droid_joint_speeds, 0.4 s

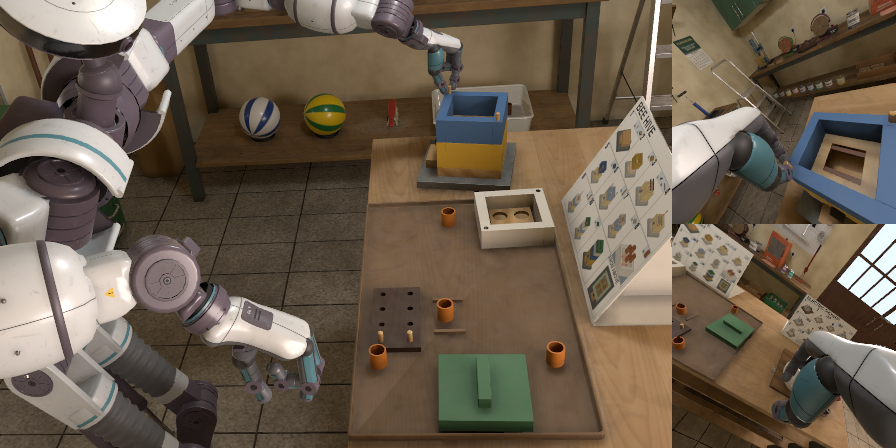R joints 88 122 -63 141 81 -53 37, 396 -499 281, -1 0 -100, 99 -13 -1, 21, tips 21 29 153, 23 86 155, 9 55 93. L joints 130 71 -115 99 56 -61 72, 774 544 200, 9 1 -100, -84 -53 -8, 0, tips 22 -46 153, 24 -72 155, 9 -56 79. Torso joints 487. Base. Camera 516 -1236 1054, -3 82 -57, 99 -4 -10

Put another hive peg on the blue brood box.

[0.00, 0.00, 0.00, 0.00, 0.00, 0.00, 0.00, 0.83, 0.000, 0.000, 0.000, 0.000, 0.000, 0.000, 0.000, 0.000, 0.000, 0.00, 0.00, 0.00, 0.00, 0.00, 0.00, 0.00, 0.96, -0.001, 0.021, 0.000, -0.003, -0.020, 0.001, 0.000, 0.000, 0.002, 0.000, 0.000, 0.000, 0.000]
